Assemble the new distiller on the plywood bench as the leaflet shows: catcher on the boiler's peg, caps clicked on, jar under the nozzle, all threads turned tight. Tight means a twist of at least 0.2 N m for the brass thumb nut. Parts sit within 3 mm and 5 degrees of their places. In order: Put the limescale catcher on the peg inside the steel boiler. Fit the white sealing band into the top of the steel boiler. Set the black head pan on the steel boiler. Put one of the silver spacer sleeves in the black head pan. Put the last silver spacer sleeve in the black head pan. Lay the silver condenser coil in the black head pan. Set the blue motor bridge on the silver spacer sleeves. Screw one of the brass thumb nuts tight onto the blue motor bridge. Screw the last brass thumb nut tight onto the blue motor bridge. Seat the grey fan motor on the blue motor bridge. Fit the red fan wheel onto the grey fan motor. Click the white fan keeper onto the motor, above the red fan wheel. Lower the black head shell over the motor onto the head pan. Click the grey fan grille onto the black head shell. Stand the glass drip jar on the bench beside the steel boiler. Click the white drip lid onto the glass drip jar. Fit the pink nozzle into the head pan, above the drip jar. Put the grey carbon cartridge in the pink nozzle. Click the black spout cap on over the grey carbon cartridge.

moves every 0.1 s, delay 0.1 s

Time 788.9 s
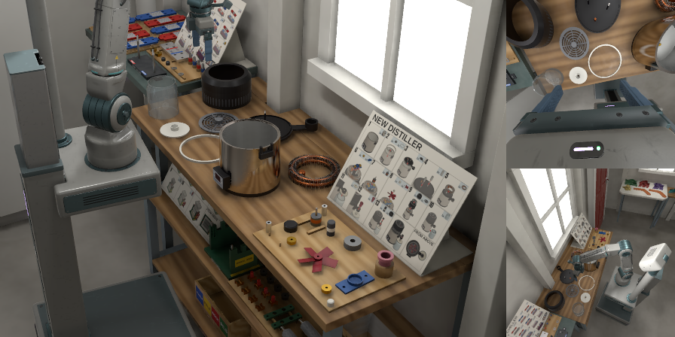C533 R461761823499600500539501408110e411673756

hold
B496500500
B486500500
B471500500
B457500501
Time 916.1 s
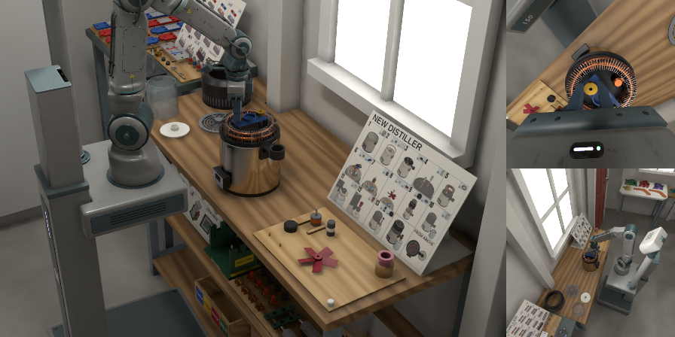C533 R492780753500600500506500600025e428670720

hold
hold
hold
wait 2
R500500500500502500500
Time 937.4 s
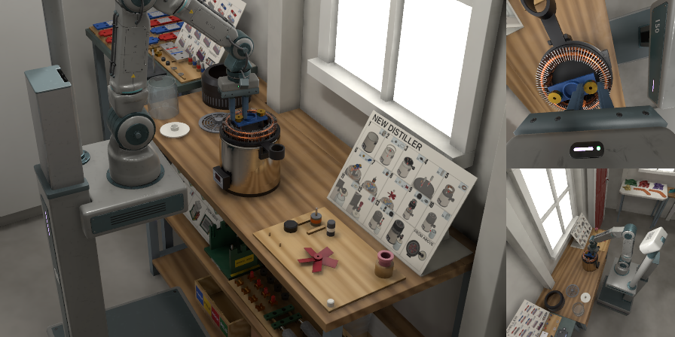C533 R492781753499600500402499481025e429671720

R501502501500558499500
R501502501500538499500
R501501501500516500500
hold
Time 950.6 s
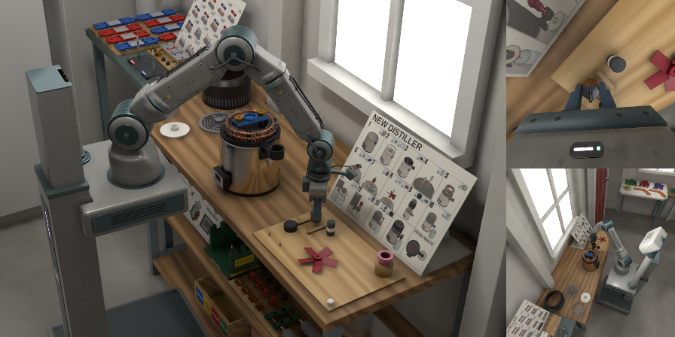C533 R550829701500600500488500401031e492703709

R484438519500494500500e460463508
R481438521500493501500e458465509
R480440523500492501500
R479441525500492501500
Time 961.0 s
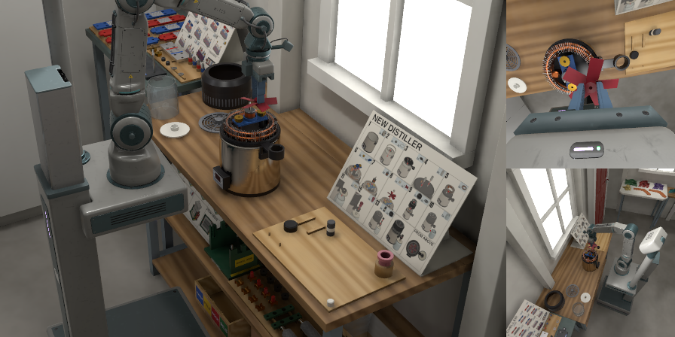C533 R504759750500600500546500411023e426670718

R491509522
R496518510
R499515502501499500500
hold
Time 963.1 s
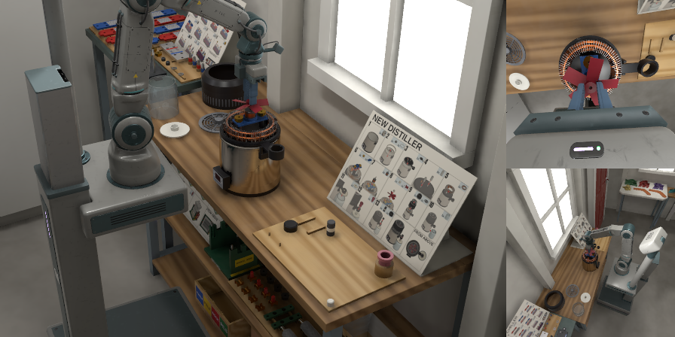C533 R501770758498600499550500413023e432671721

R500506500
R500506500
R500506500
R500504500
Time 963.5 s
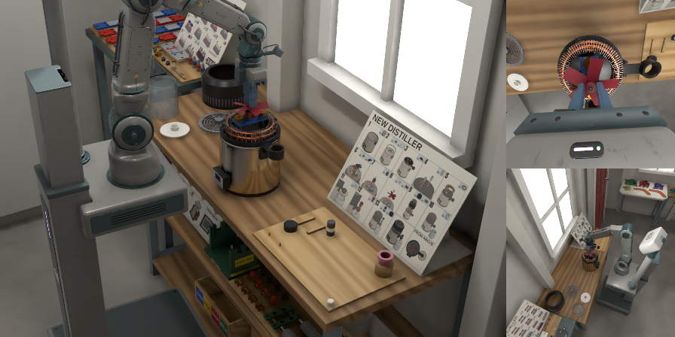C533 R501772758498600499550500413023e434671721

hold
hold
R500500500
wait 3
R500500500500500500510
hold
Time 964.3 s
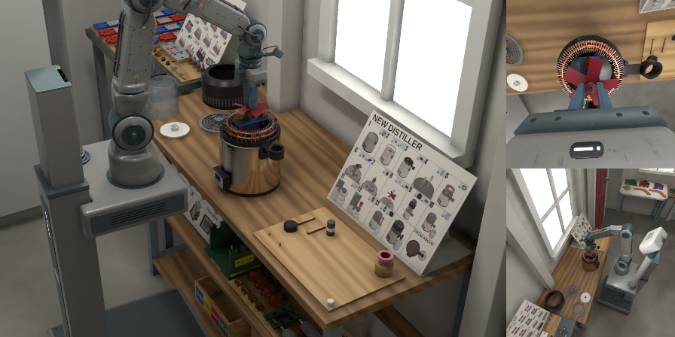C533 R501773758499600499550500413022e434671721

hold
hold
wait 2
R501488498
R502477494
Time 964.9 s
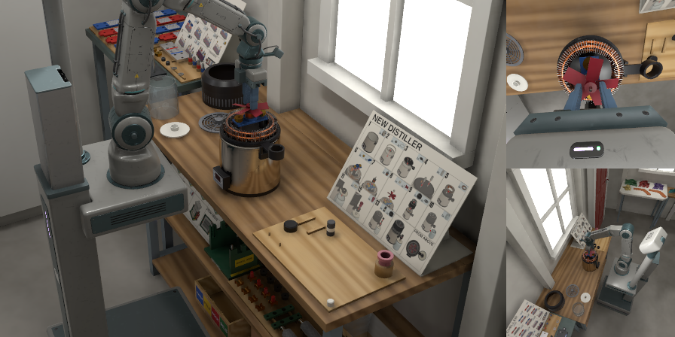C533 R501771758498600499550500413032e433671721

R506476481
R511486467
R518499452
R521510442500499500500
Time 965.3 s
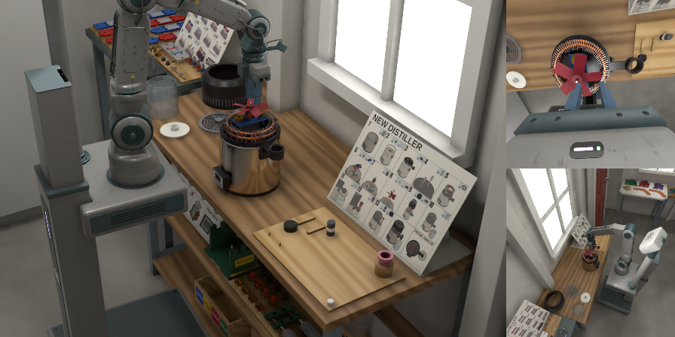C533 R504765749499600500550500413032e430671719

R522518439
R521522439
R521526441
R521528441499499500500
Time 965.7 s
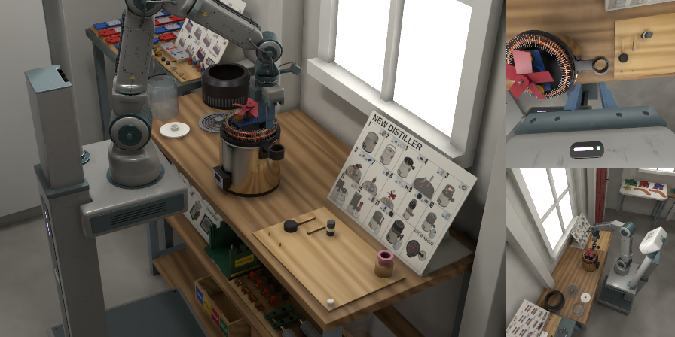C533 R514772724499600500551501414032e436671717

R522528441
R521527441
R521526441500499499500
R521526441
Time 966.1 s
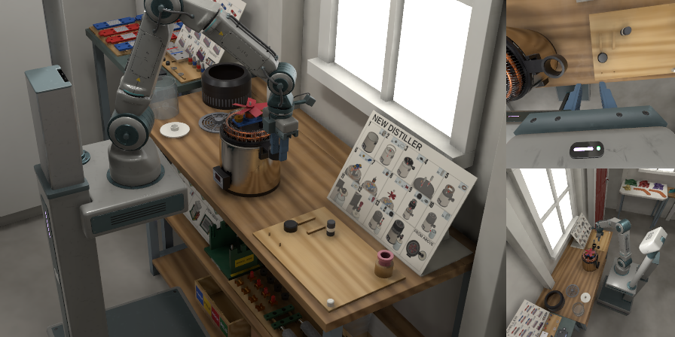C533 R524785697499600500552501415032e453676711

R522526440
R522526441
R522526441
R522526441500499500500
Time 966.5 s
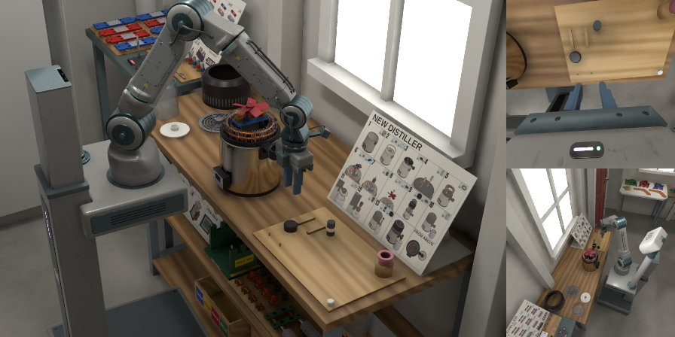C533 R532794676499600500552501415032e465682704

R522526441
R522526441499499499500
R522526441
R522526441
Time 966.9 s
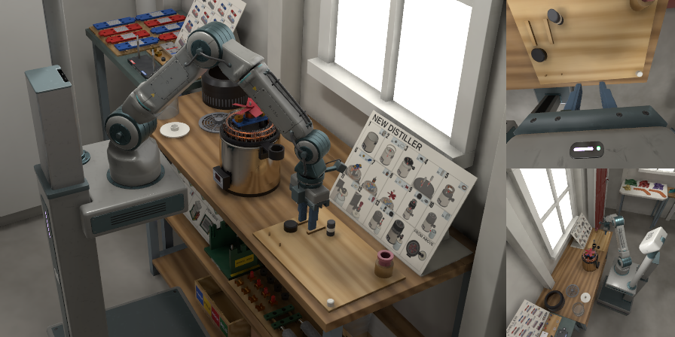C533 R542805652499600500553500415032e478694690

R522526441500499500500
R522527442
R522528445
R520529451
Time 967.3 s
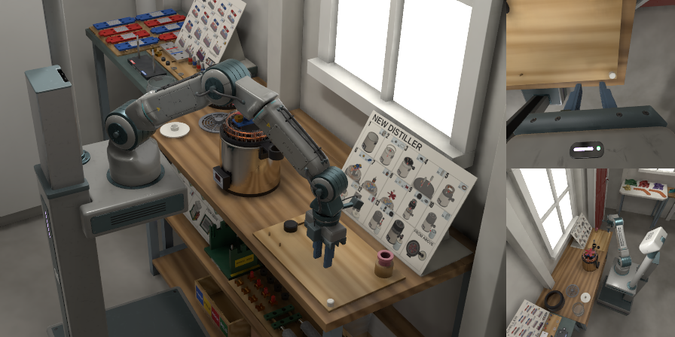C533 R552818625499600501554501416032e490718671

R514529467
R507526484
R503515497499499499500
hold
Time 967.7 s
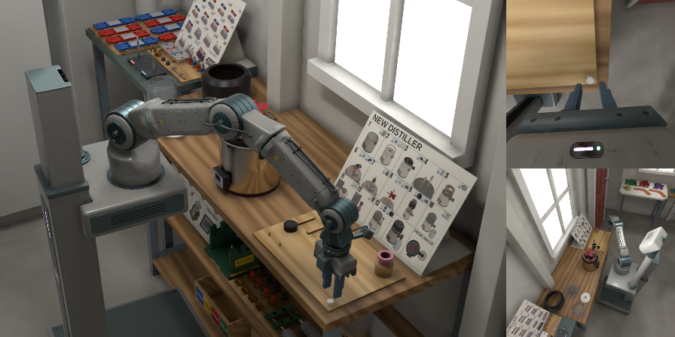C533 R555828616499600500554501416032e493730665

hold
hold
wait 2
R500510500
R499520500
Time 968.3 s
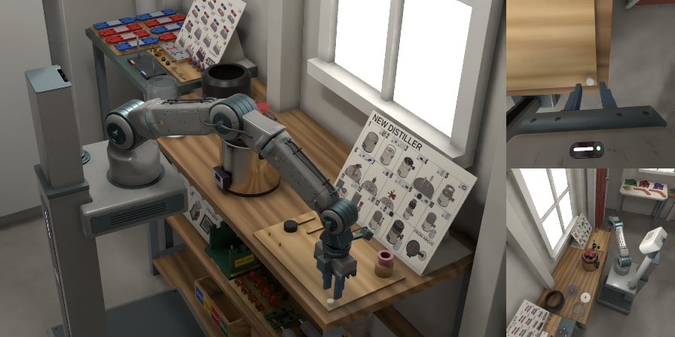C533 R556828616500600500555500416032e493731665

R499524500
R499519500
R500510500
R500504501
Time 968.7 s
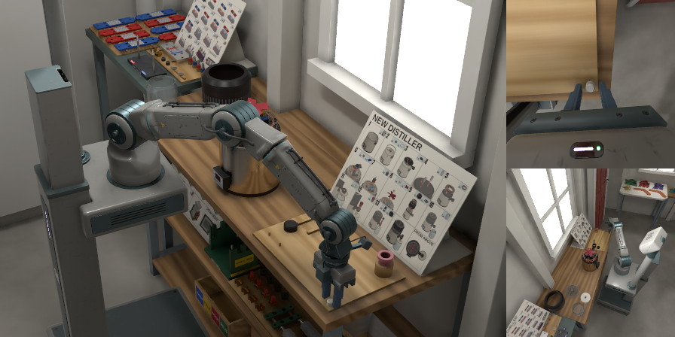C533 R555836616500600500555500416032e494735664

hold
hold
R500500500500500500474
hold
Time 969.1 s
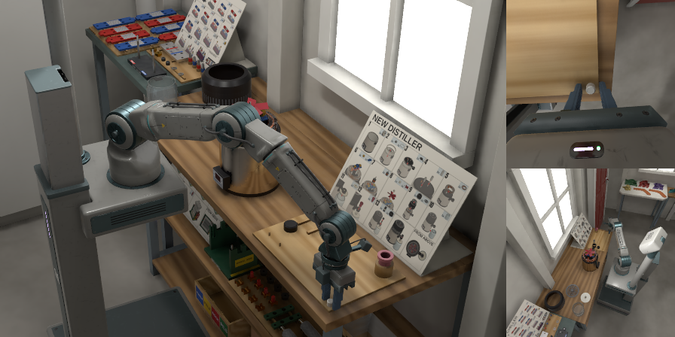C533 R555837616500600500555500416027e494736664

hold
hold
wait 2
R499486502
R497472507
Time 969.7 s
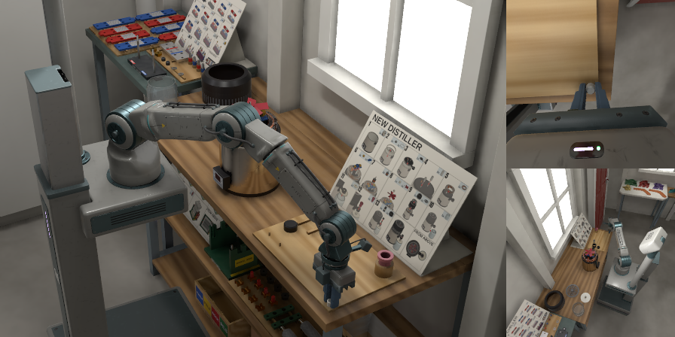C533 R555837616500600500555500416017e494736664

R491463524
R485464541500501500500
R481465554
R478468558
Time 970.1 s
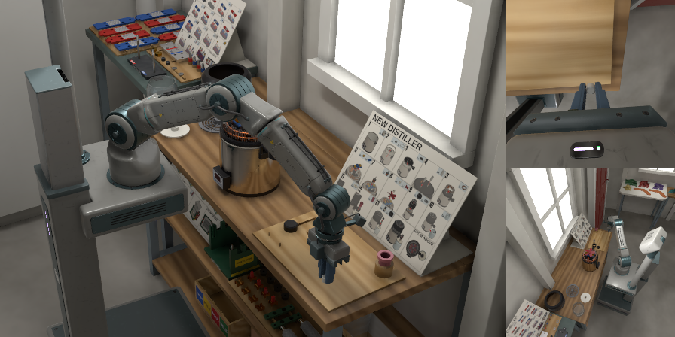C533 R551822628500600499554499416017e491720670

R478471560501500500500
R478471560
R478470561
R478470561501501501500
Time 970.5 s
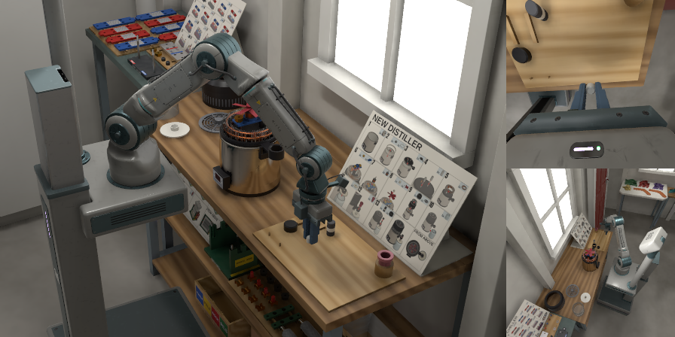C533 R542810652501600500554499416017e482700685

R479471560
R479471560
R478471560
R478471560500501500500
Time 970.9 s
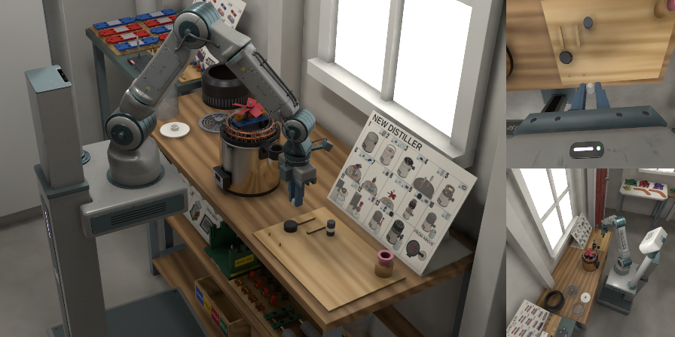C533 R532798676500600500554500416017e470686700

R479471560
R479470560
R479470560
R479470560
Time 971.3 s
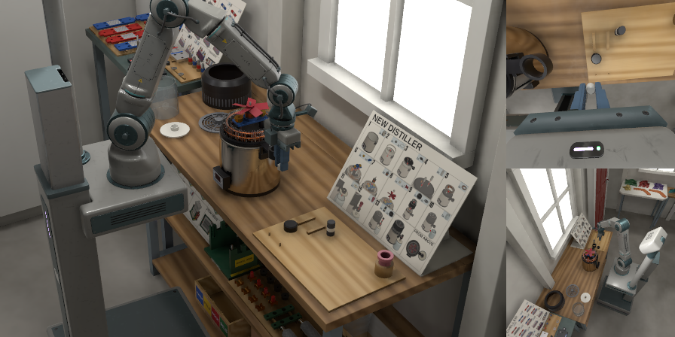C533 R523786700501600499553499415017e454676711

R479471560
R479471560501501500500
R479471560
R479470560
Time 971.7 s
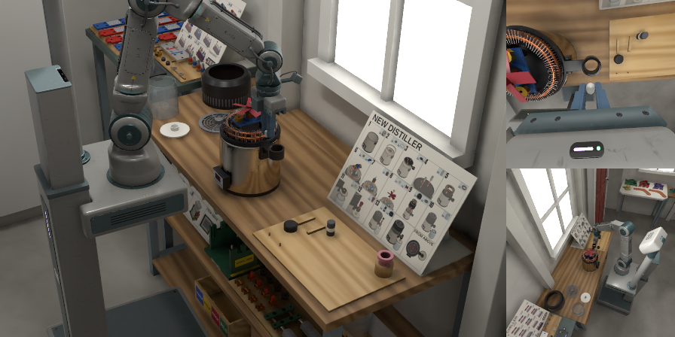C533 R512772727501600500552499415017e435671717

R480470560
R480472559
R482480552
R486490543
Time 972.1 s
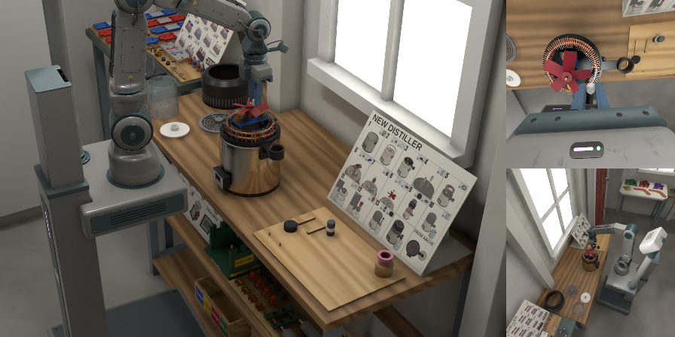C533 R504762748501600500552499415017e428670718

R492505527
R496515513
R499513503
R500505500
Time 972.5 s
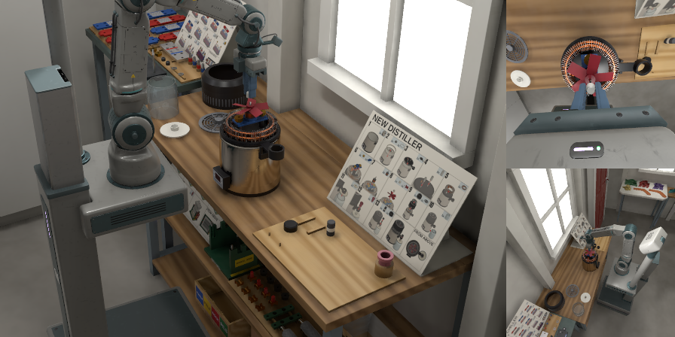C533 R500765758500600500552500415017e429671720

hold
R500500500500501500500
hold
R500500500
hold
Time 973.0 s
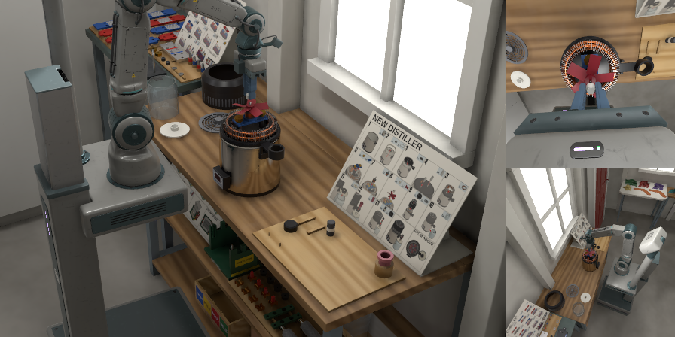C533 R501765758500600500552500414017e429671720

hold
R501501500
R501503501500500501500
R502505501
R502506501
R501506500
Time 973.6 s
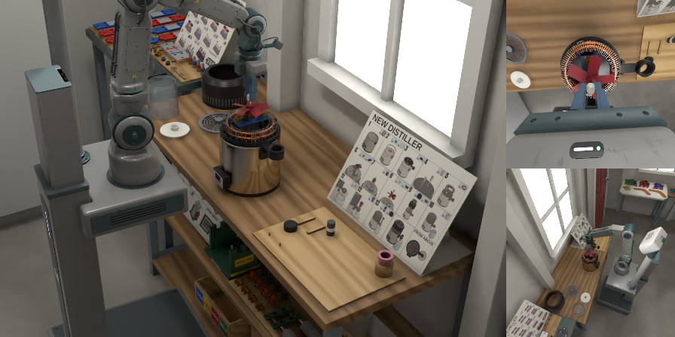C533 R501767758499600500552500414017e431671720

R500506500
R500506500
R500506500
R500506500
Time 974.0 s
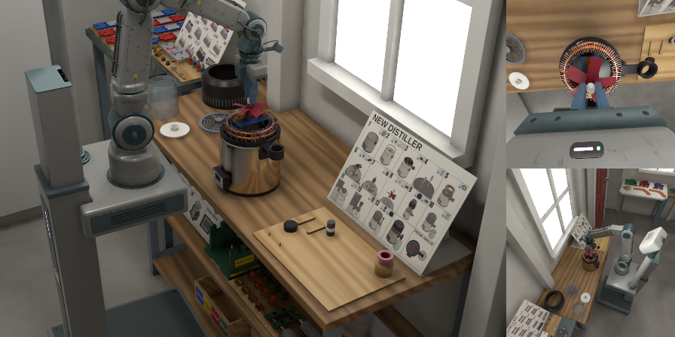C533 R501769758499600500552500414017e432671721

R500506500
R500506500
R500507500
R500508500
